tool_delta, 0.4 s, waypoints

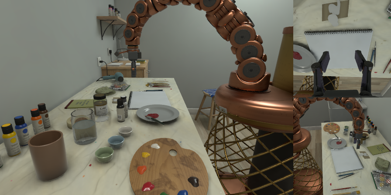R -76 189 1004, 1 100 0, -3 0 100, 64. Camera 345, 0 32 95, 100 1 0

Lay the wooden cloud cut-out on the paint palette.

R559473607500501483483
